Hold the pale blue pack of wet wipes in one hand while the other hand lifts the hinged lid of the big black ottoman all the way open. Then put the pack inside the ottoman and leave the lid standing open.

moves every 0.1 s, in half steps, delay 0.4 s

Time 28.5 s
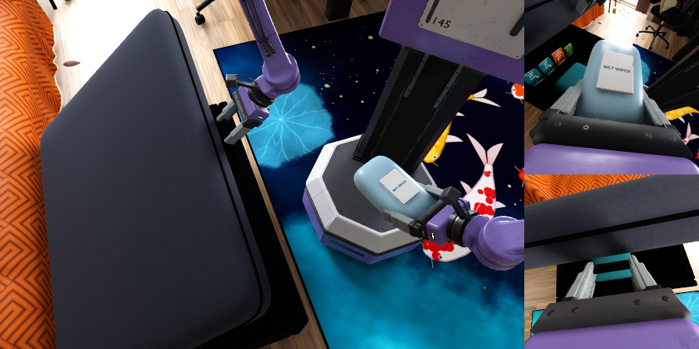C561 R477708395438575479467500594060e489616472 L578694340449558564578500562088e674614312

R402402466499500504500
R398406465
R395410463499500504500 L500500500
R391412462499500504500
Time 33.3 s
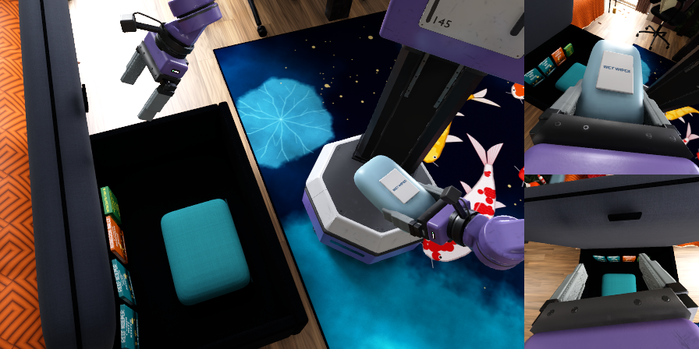C561 R444659376439570463448500586094e494615480 L578694340449558564578500562088e673614312

R526508496
R510504498
hold
hold
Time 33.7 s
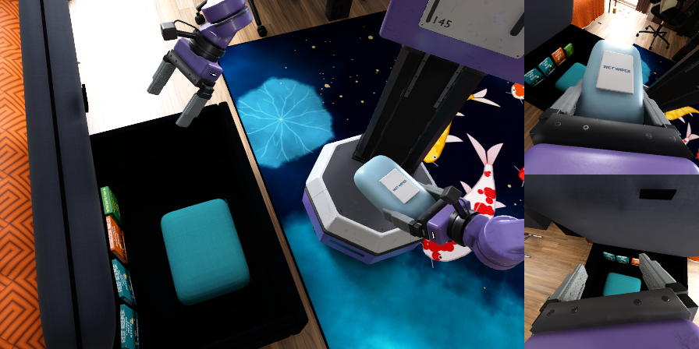C561 R457662374443565450433499574094e497616485 L578694340449558564578500562088e673614312

hold
R500508500 L500506500
R500516500e498506498 L500514500e502510500
R500528500e500522500 L500528500e502524502
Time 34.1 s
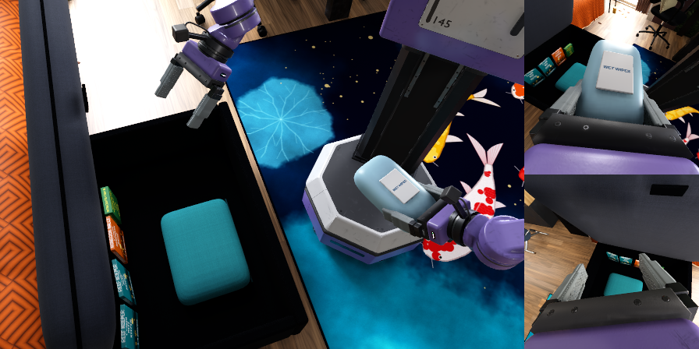C561 R459663373444564447431499572094e498617485 L578694340449558564578500562088e673614312

R500542500e500532500 L500540500e502534500
R500548500e500536498 L500548500e500538500
R500552500e498536498 L500548500e500540500
R500550500e500544500 L500548500e502542500
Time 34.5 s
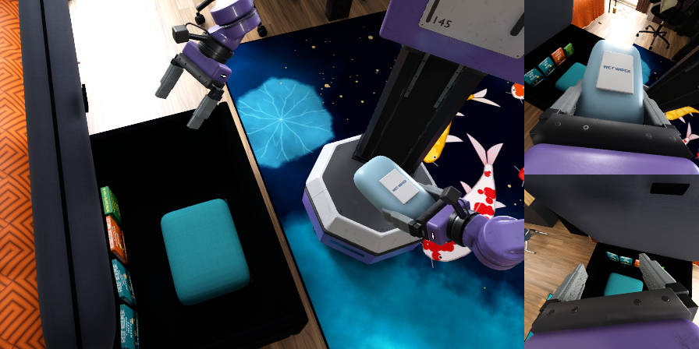C561 R459664373444564447431499572094e498618485 L578696340449558564578500562088e673616312

R500548500e500548500 L502546500e504542499
R502552502e500552502 L502552500e504548499
R502554502e500554502 L500552500e504550499
R500558500e500556500 L500556500e502554500
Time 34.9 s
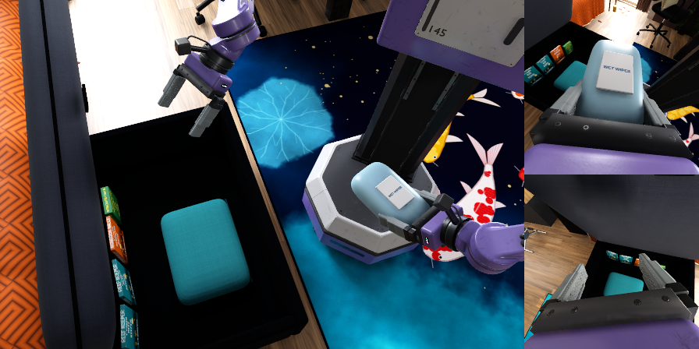C561 R459672373444564447431499572094e497624485 L578704340449558564578500562088e673623312

R500558500e500556500 L500556500e502552500
R500558500e500556500 L500556500e502552500
R500556500e500556502 L500556500e504552499
R500558500e500558500 L500558500e504554499
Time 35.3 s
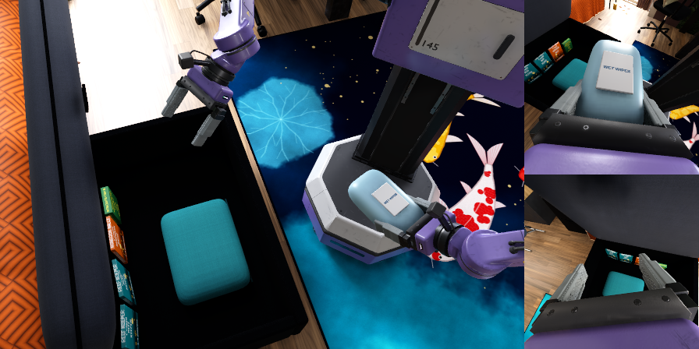C561 R459681373444564447431499572094e498634485 L578713340449558564578500562088e673633312

R500558500e500558500 L500556500e504554499
R500560500e500558500 L500558500e504554499
R500560500e500556500 L500558500e504554499
R500558500e500556502 L502558500e504554499
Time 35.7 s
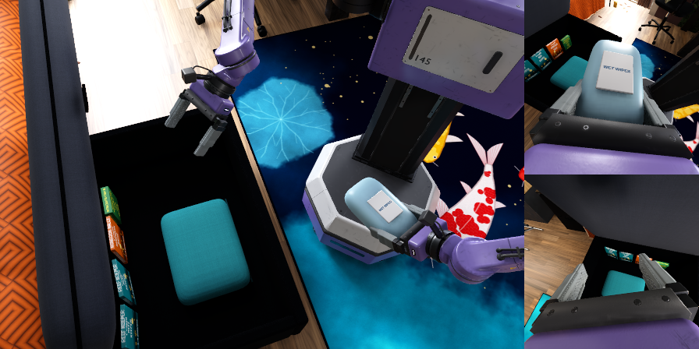C561 R459692373444564447431499572094e497644485 L578724340449558564578500562088e673643312

R502558500e500556502 L500556500e504552499
R502558500e500556502 L500556500e504552499
R502556500e502556502 L500556500e504552499
R500548500e502550502 L500548500e504544499
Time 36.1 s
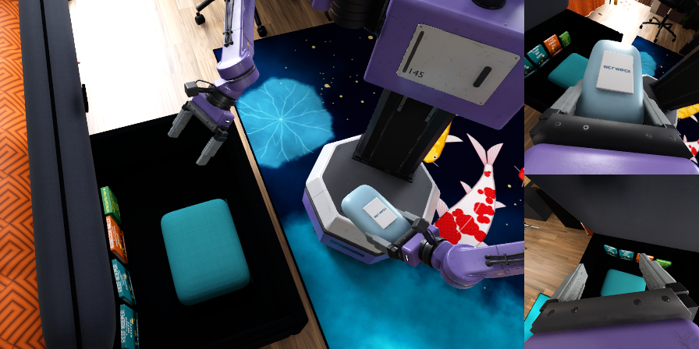C561 R459701373444564447431499572094e497654485 L578733340449558564578500562088e673653312

R500540500e500540502 L500538500e504536499
R500530502e503540504 L500528500e506530501
R500520502e502530502 L502518500e506520501
hold
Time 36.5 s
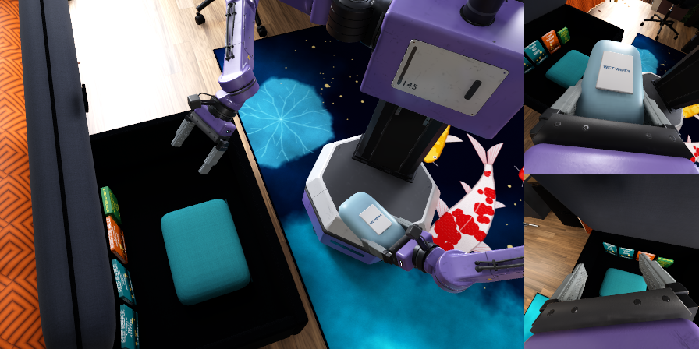C561 R459711373444564447431499572094e498664485 L578743340449558564578500562088e673662312

R500504500
hold
hold
R500504500
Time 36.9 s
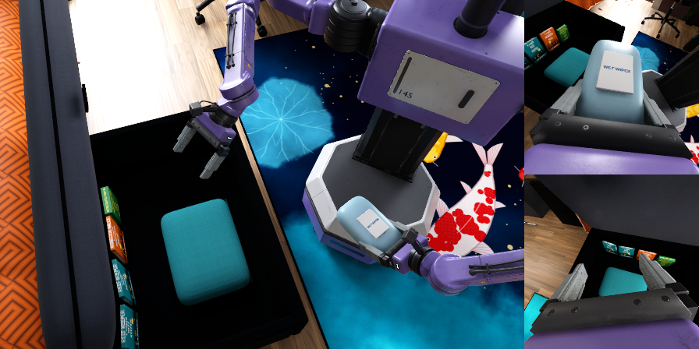C561 R459715373444564447431499572094e498669485 L578747340449558564578500562088e674667312

R500510500e500506500 L500508500e502504500
R500520500e500518500 L500518500e502514500
R500532500e500530500 L500532500e502528500
R500546500e500544502 L500544500e502540500
